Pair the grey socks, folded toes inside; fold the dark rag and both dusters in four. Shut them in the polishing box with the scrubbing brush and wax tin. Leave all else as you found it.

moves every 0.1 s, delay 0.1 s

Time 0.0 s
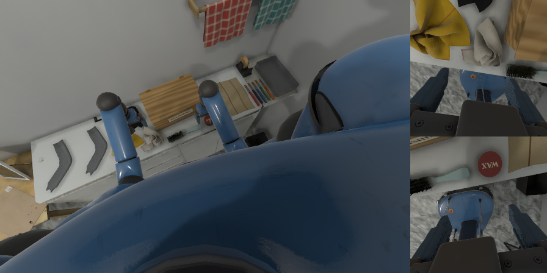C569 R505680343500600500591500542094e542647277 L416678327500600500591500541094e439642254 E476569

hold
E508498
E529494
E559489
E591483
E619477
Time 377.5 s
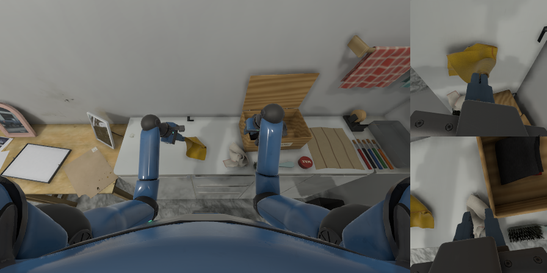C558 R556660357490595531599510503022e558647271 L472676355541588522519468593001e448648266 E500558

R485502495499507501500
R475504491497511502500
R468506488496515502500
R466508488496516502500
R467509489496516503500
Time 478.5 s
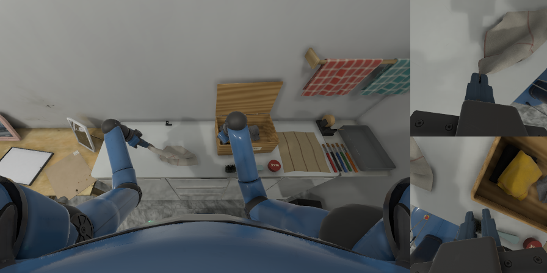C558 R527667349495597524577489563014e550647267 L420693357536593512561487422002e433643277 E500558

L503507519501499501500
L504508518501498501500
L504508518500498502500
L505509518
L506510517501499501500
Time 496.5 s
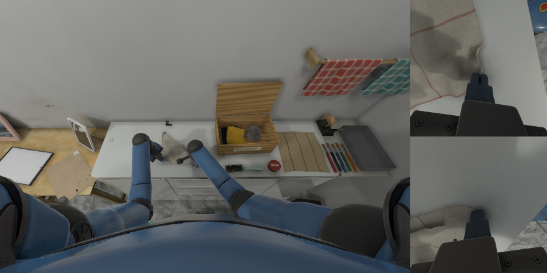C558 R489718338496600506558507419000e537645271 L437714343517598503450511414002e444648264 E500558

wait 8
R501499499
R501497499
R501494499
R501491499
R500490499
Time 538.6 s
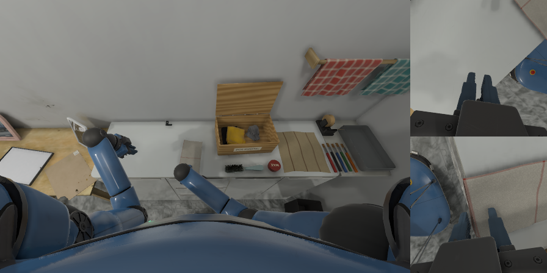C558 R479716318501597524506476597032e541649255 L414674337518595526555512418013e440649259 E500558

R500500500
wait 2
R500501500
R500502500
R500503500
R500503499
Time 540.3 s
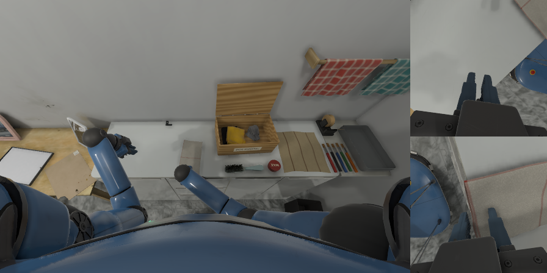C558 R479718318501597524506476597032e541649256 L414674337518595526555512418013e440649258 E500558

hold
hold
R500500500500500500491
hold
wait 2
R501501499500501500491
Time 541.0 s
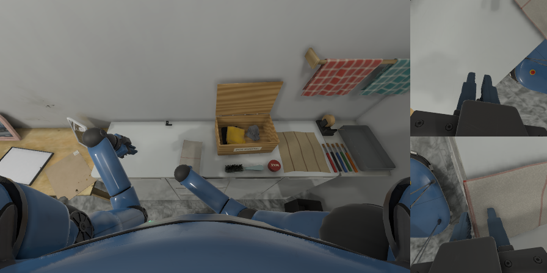C558 R479718318501597524506476597023e541649256 L414674337518595526555512418013e440649259 E500558

hold
R500502499500500500494
hold
R501503499499500500496
hold
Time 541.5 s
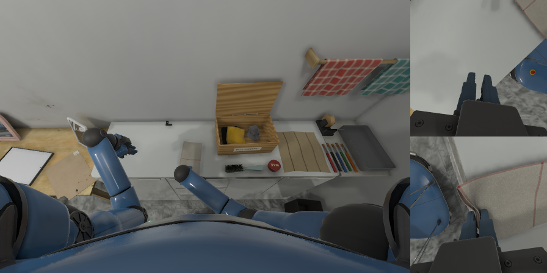C558 R479718319501597525506475597009e541649256 L414674337518595526555512418013e440649259 E500558

R501504500
hold
R501504500499500499497
hold
hold
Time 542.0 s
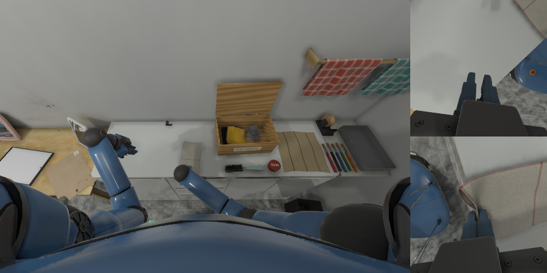C558 R479717319502597525506475597005e541649256 L414674337518595526555512418013e440649259 E500558

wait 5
R501499501500499500500
R501493503501499500500
R502485506503500500500
R501477508504500501500
R501473511505500501497
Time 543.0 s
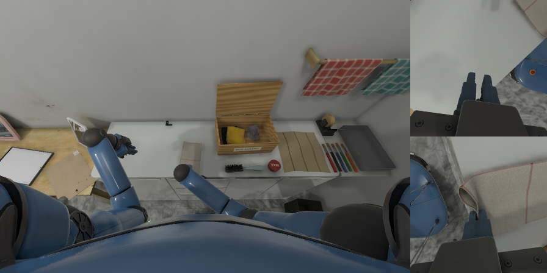C558 R480714319502596527506473596003e542649255 L414674337518595526555512418013e440649258 E500558

R501473512505500500500
R501473512504500500500
R501474513504500501500
R501475514504500500500
R501475515504500500500
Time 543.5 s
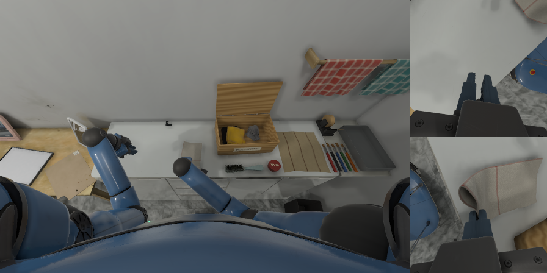C558 R480699326500594535506465593003e542649255 L414674337518595526555512418013e440649259 E500558

R501475515504500500500
R501475516503500500500
R501476516503500500500
R501476516503500500500
R502476517503500500500
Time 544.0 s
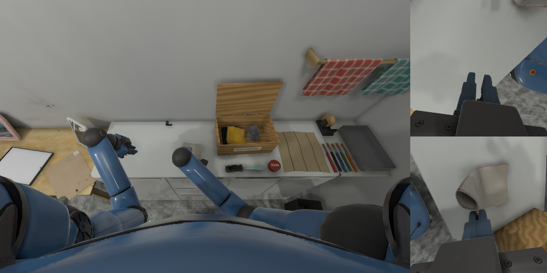C558 R481685335500591541506459591003e539648259 L414674337518595526555512418013e440649259 E500558

R502476517503500500500
R501476516
R501477516502500499500
R501477517
R501477517502500500500
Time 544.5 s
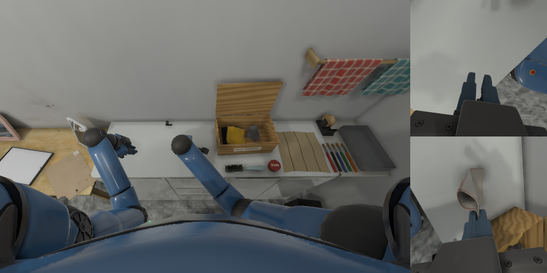C558 R481672344500589545506455589003e535646264 L414674337518595526555512418013e440649259 E500558

R501477517
R502477517502500500500
R502477517
R502476516
R503475515501501500500
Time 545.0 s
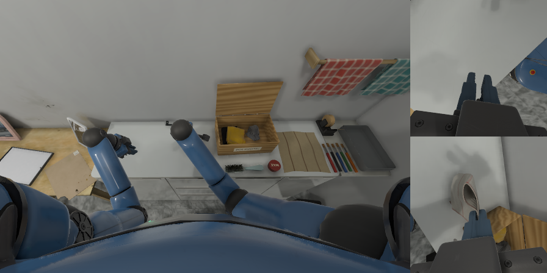C558 R482660353500588547505453588003e531642272 L414674337518595526555512418013e440649258 E500558

R503475514502501500500
R503475514
R505475514502500500500
R506475512502501501500
R506476511
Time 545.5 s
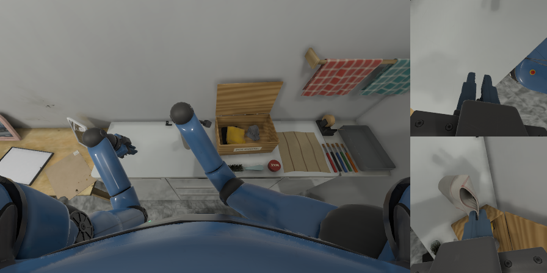C558 R484646361500587549506451587003e527638280 L414674337518595526555512418013e440649259 E500558

R505480509501501500500
R504487505
R502493502501500500500
hold
hold
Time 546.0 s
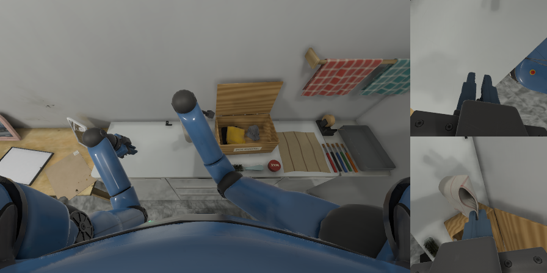C558 R486637365500586550508450586003e525635285 L414674337518595526555512418013e440649258 E500558

hold
hold
hold
hold
hold
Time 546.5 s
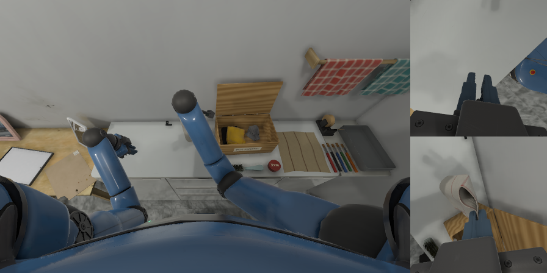C558 R486637365500586551508449586003e525635285 L414674337518595526555512418013e440649258 E500558

hold
hold
hold
hold
R505496502500501501500
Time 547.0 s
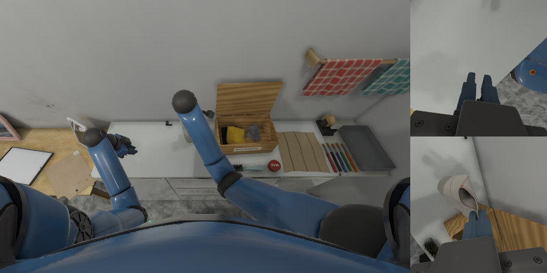C558 R486637365500586551508449586003e525635285 L414674337518595526555512418013e440649259 E500558

R511492505501503502500
R518487509501504503500
R523484511501505504500
R526483512501506505500
R528485512502507505500
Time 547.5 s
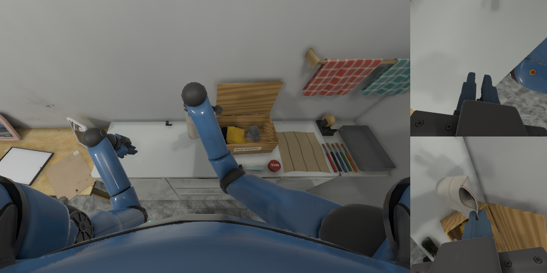C558 R495631369499586552516449585003e527634288 L414674337518595526555512418013e440649259 E500558

R529487512502507506500
R529489512501507506500
R528493511501508506500
R527497509501509506500
R525499508500510506500
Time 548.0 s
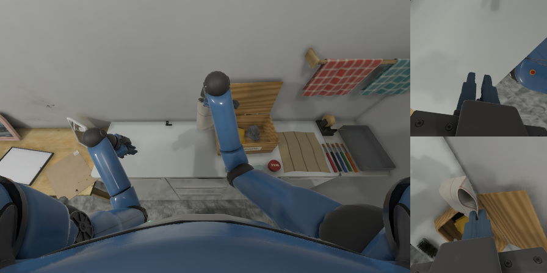C558 R511626376497584554533450580003e534633293 L414674337518595526555512418013e440649258 E500558

R522499507500511507500
R521500506499512507500
R522501505499512507500
R522501506499511507500
R522501506500511507500
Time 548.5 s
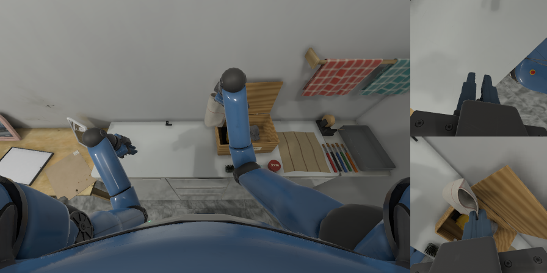C558 R523626379497584554556457571003e540633294 L414674337518595526555512418013e440649258 E500558

R522501505500512507500
R521501505499512507500
R520501505499511507500
R520501505499511507500
R520502504498511507500
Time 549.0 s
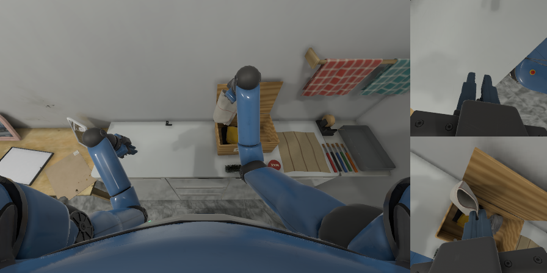C558 R535627383497585553575467557003e546634296 L414674337518595526555512418013e440649259 E500558

R520503504497511506500
R522506504497512506500
R523508504496512506500
R522510504495511505500
R521511503495511505500
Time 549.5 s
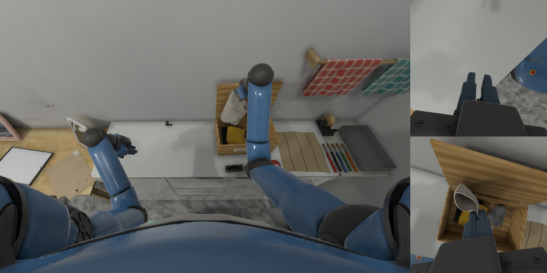C558 R547630385498588548589480541003e552633298 L414674337518595526555512418013e440649259 E500558

R520512503496511506500
R517512503496511506500
R514512502495512505500
R512512502495511505500
R511515502493510504500
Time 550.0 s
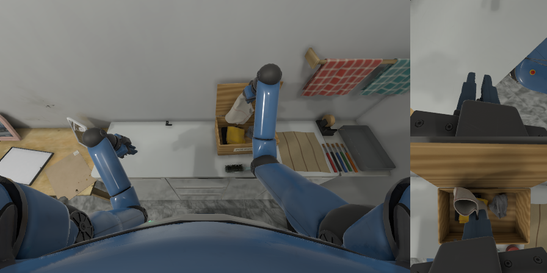C558 R556637387498592540597492522003e556632299 L414674337518595526555512418013e440649259 E500558

R510518502490508502500
R509520502489507501500
R508519501489507502500
R505515500492506501500
R502509500495504501500
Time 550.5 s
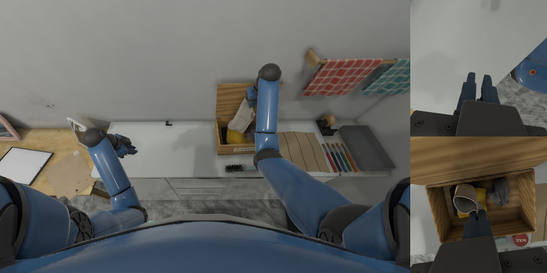C558 R561647388499597523600499508003e559628304 L414674337518595526555512418013e440649258 E500558

R500505499497502500500
R499501499499500500500
hold
hold
hold
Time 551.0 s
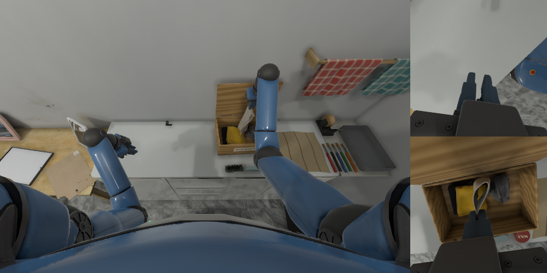C558 R561649388499598519600500506003e559627305 L414674337518595526555512418013e440649259 E500558

hold
hold
hold
hold
hold
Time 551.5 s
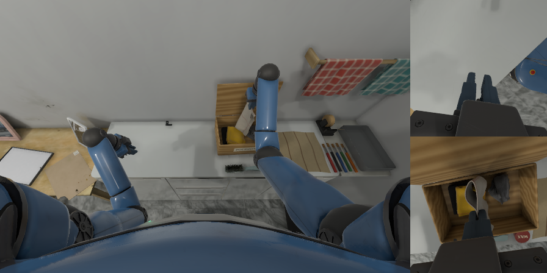C558 R561649388499598519600500506003e559627305 L414674337518595526555512418013e440649258 E500558

hold
hold
hold
hold
hold
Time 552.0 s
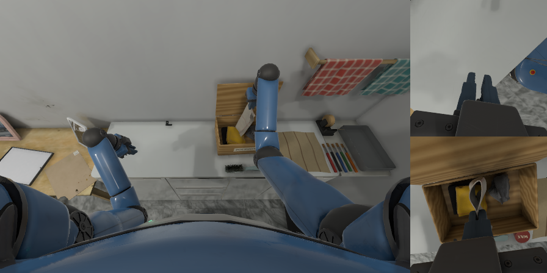C558 R561649388499598519600500506003e559627305 L414674337518595526555512418013e440649258 E500558

hold
hold
hold
hold
hold
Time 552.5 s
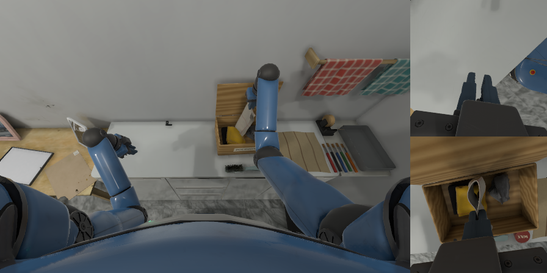C558 R561649388499598519600500506003e559627305 L414674337518595526555512418013e440649258 E500558

hold
hold
hold
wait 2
R500503500499501500500
R500506500497501500500
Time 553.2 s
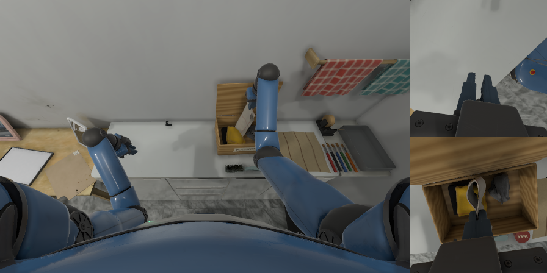C558 R561649388499598519600500506003e559627305 L414674337518595526555512418013e440649258 E500558

R499510499495500501500
R496513499494500501500
R491511498495500502500
R486507498496500502500
R484505497497500502500
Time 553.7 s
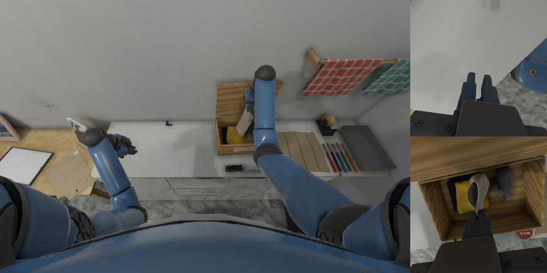C558 R559654387498599511600502505003e558625307 L414674337518595526555512418013e440649258 E500558

R483504497498500502500
R484504498498500503500
R484504498498500503500
R484504498498500502500
R485506499498500502500
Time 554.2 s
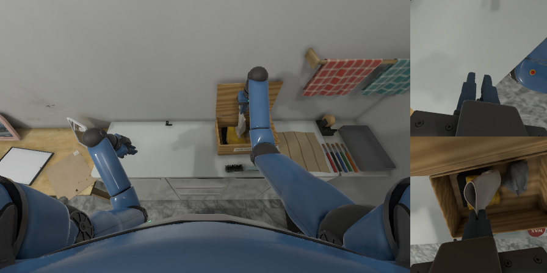C558 R550657386493600506600506505003e555625307 L414674337518595526555512418013e440649259 E500558

R485507499498499503500
R485508499498500503500
R486508499498500502500
R486508499498500502500
R486509498498500503500
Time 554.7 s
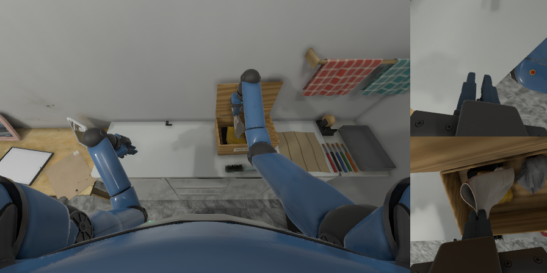C558 R542661386489599502599510506003e553624308 L414674337518595526555512418013e440649258 E500558

R487510498498500503500
R487511499499500503500
R487510499
R488510498500500502500
R488510498500500503500
